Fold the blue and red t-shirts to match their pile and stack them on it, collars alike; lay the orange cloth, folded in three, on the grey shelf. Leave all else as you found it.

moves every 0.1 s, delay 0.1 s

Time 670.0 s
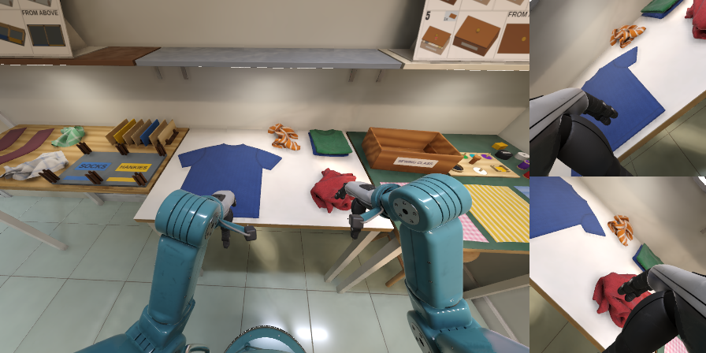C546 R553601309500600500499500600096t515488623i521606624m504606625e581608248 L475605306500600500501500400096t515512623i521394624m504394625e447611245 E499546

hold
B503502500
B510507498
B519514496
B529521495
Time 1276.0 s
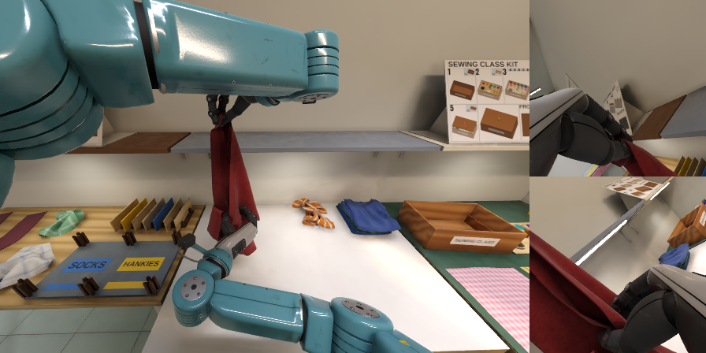C528 R480581345472501596596500528019t515529624i521563626m504564625e537592278 L475518347447577537563564457000t516459625i522447626m504454625e456499277 E500528

R500500498t500507498i500495498m500497499
R500500496t501518495i500489497m500494498e501499502
R500500495t503527489i499483493m500491496e502499502
R501500496t503525489i499484493m500491496
R500500497m500492497
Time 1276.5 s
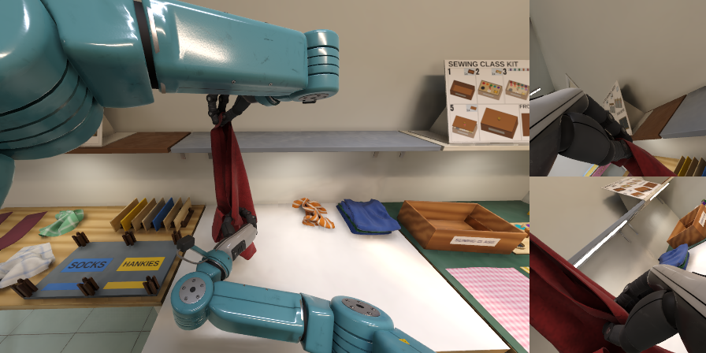C528 R480580343472501596596500528003t516540622i521556623m504559624e537592279 L475517347447577537563564457000t516459625i522447626m504454625e456499277 E500528

R499500498
Rt503521490i500485494m500492497
Rt503522490i500484494
hold
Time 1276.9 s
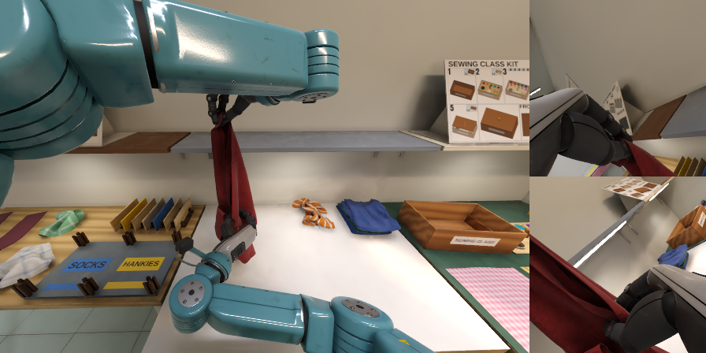C528 R480580342472501596596500528002t516540622i521557624m504558624e537592279 L475517347447577537563564457000t516459625i522447626m504454625e456499277 E500528

Rt502523490i498483493m501492497
Rm501491497
Ri498483493
Rt503524489i500482492
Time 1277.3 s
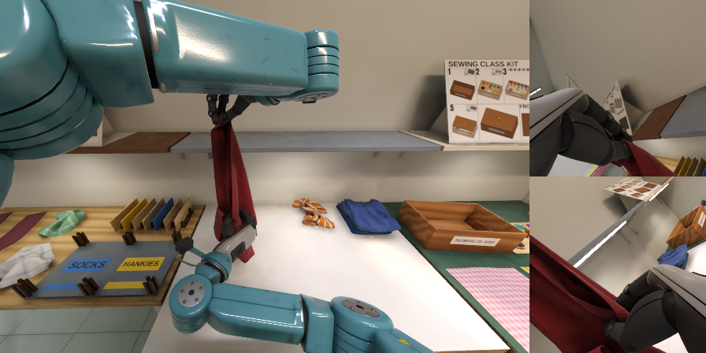C528 R480580342472501596596500528002t516540622i520557624m505557624e537592279 L475517347447577537563564457000t516459625i522447626m504454625e456499277 E500528

Rm500491496
Ri498482492m500490496
Rt502525488
Ri497482492
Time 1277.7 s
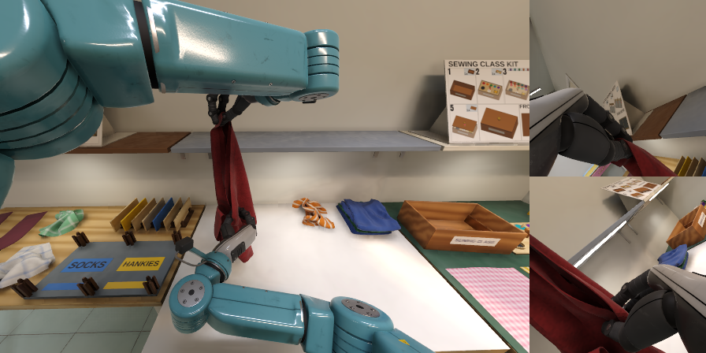C528 R480580342472501596596500528002t516540623i519556624m504556625e537592279 L475517347447577537563564457000t516459625i522447626m504454625e456499277 E500528

Rt504525488
hold
Rt503526488i500481492
hold
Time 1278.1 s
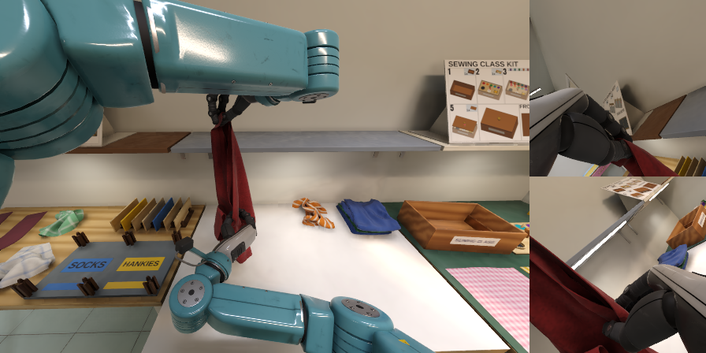C528 R480580342472501596596500528002t516539623i521556625m504556625e537592279 L475517347447577537563564457000t516459625i522447626m504454625e456499277 E500528

hold
hold
Rm501490496
Ri503481492
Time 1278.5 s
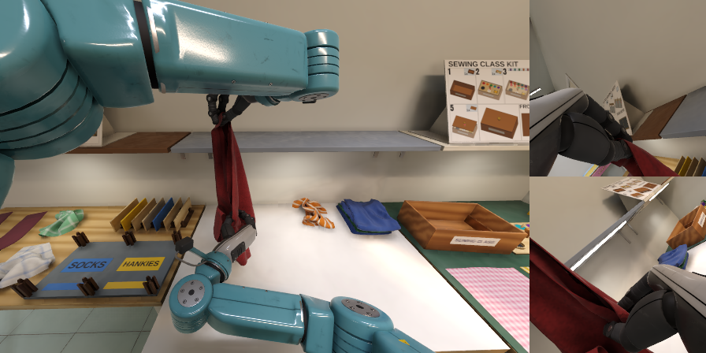C528 R480580342472501596596500528002t514539623i516556624m504556625e537592279 L475517347447577537563564457000t516459625i522447626m504454625e456499277 E500528

hold
Rt504527488m500490495
Rt503528487
hold
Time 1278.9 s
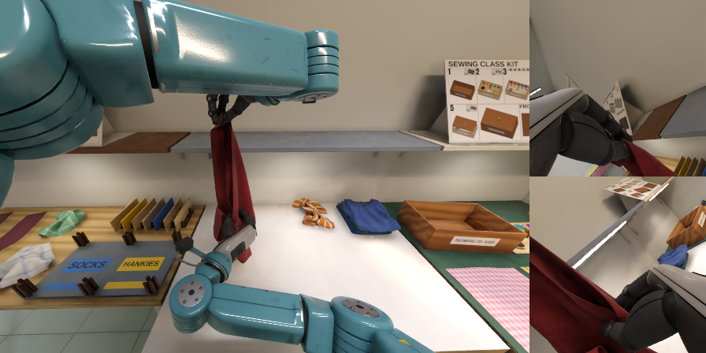C528 R480580342472501596596500528002t517539623i522555625m505556625e537592279 L475517347447577537563564457000t516459625i522447626m504454625e456499277 E500528

Ri497480491m500489495
hold
hold
Rt502529487
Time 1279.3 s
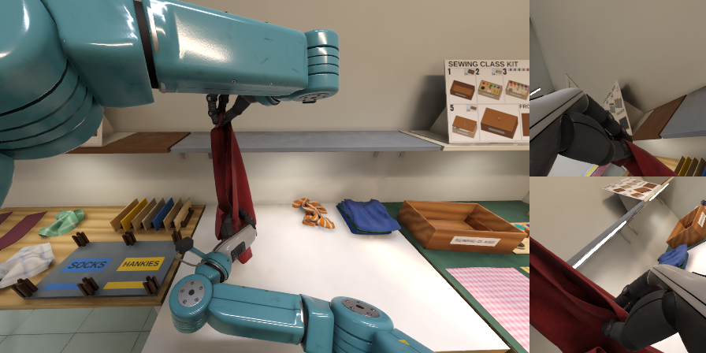C528 R480580342472501596596500528002t516539623i522555625m503555625e537592279 L475517347447577537563564457000t516459625i522447626m504454625e456499277 E500528

hold
hold
Rt503529486i498479490
Rm502489494
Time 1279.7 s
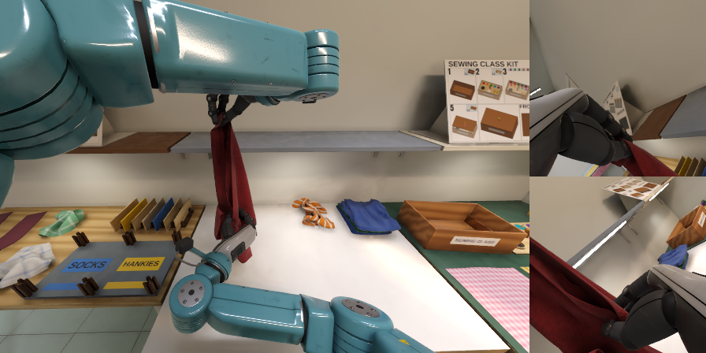C528 R480580342472501596596500528001t516539624i521556625m503555626e537592279 L475517347447577537563564457000t516459625i522447626m504454625e456499277 E500528

hold
hold
Rt503529486
hold
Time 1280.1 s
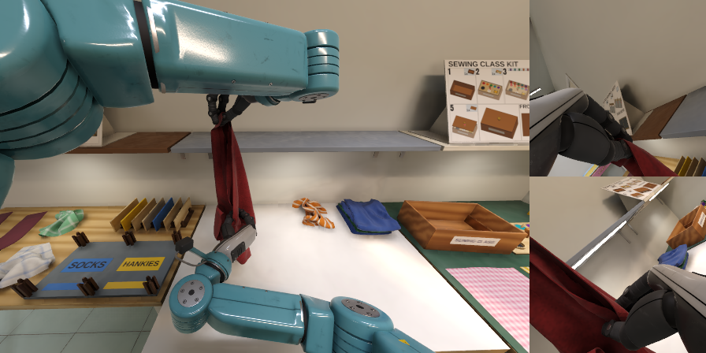C528 R480580342472501596596500528002t516539624i520556625m505555626e537592279 L475517347447577537563564457000t516459625i522447626m504454625e456499277 E500528

hold
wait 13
R502499499502498497500 L499500499
R504498499504495494500 L499500498500502500500
R507496499506493491500 L499501498500503500500
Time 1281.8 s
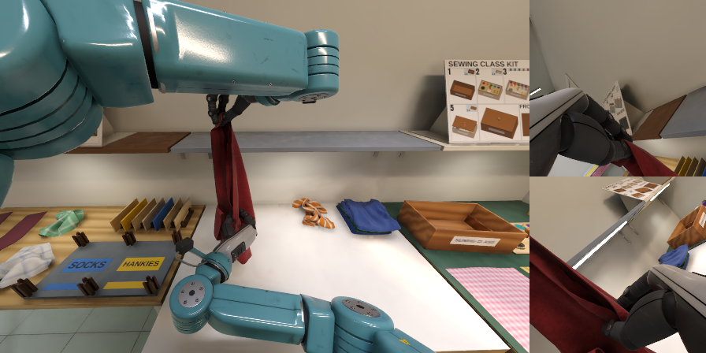C528 R480580342470500595595496530002t516539624i520556625m505555626e540592279 L475517347447577537563564456000t516459625i522447626m504454625e455498277 E500528

R508495499507491488500 L498501497501504500500
R509495499507490487500 L498501497501504500500
R510495499507490488500e532502503 L498501497501504500500e488499502
R510495499507490488500e532501501 L499501497500504501500
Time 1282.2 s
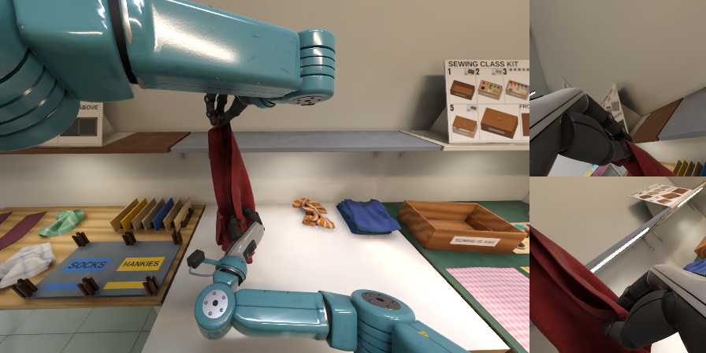C528 R483578341457497590588477541001t517539624i520555625m505555625e553592282 L474518346449576541560565453000t516459625i522447626m504454625e450497277 E500528

R509496499507490487500e532496504 L498501497500504501500
R510496499507490487500e533491506 L499501497501504500500
R510495499507490487500e533488506 L498502497501504500500e493494495
R510495499507490488500e532486505 L498501497500504500500e494492493
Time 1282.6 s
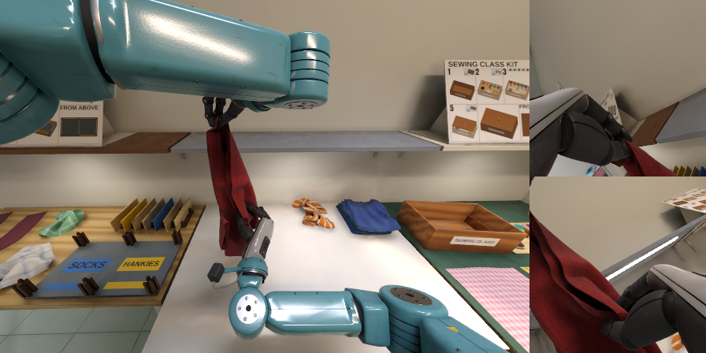C528 R487576340444498583575457550001t517539624i520555625m505555625e567589284 L474518345452575545557566451000t516459625i522447626m504454625e446495276 E500528

R510495499507490488500e531484504 L498501497500504500500e494493494
R510495499508490487500 L498501497500504500500e493495496
R510495499508490487500 L498501497501504500500
R510495500507490488500 L498501497501504500500
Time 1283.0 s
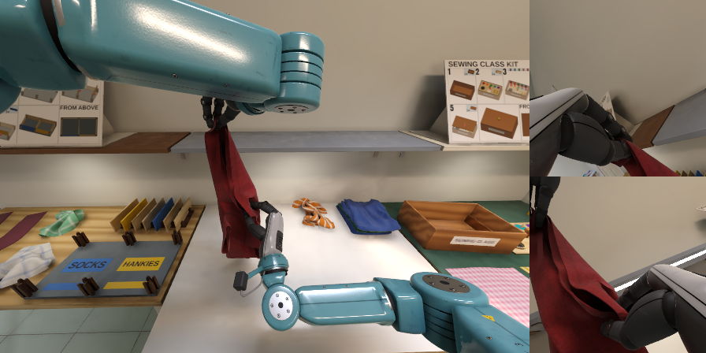C528 R490574340433501574557438554001t518538624i520555625m505554625e581582285 L473519343454575548553566448000t516459625i522447626m504454625e443493274 E500528

R510494500507490488500 L499501497500504501500
R511493499507490487500 L499501498500504501500
R511493499507490487500 L498501498501504500500
R510493499507490488500 L498501497501504500500
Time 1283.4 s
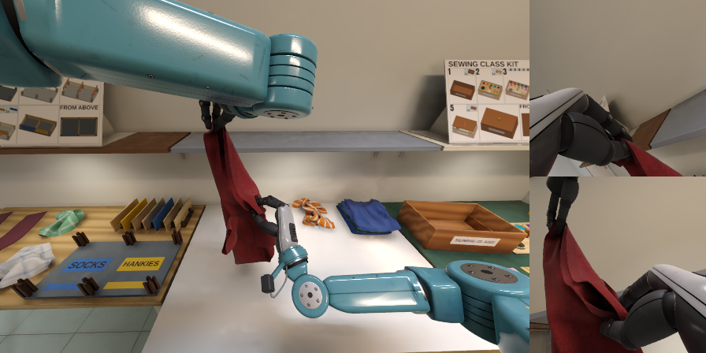C528 R495572339423508564536424553001t518538624i520555625m505554625e593573284 L472519343457574552549567445000t516459625i522447626m504454625e439492274 E500528

R510493499507490488500 L498501497501504500500
R511492500507490487500e522474494 L498501497501504500500
R511491500507490487500 L498501497500504501500
R510491499507490487500 L497501497500504501500
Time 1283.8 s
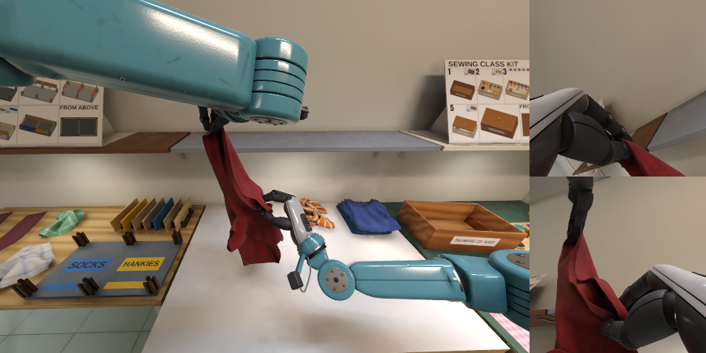C528 R499569338417517553513414549001t519538624i520555625m505553624e602563281 L472520341460573555546568443000t516459625i522448626m504454625e435491273 E500528

R510492499507490487500 L498502498501504500500
R510490500507490488500 L498501498501504500500
R509491500506491489500 L498501497500504500500
R506495500504495492500
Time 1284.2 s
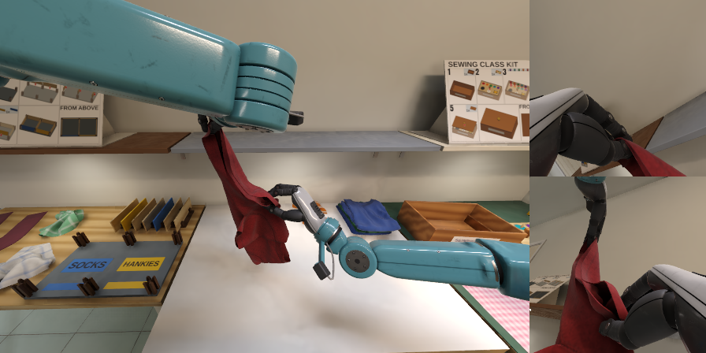C528 R503566338414528543490409540000t519538624i520554625m505553624e608555278 L471521340463572558542569441000t516459625i522448626m504454625e431491272 E500528

hold
hold
hold
hold
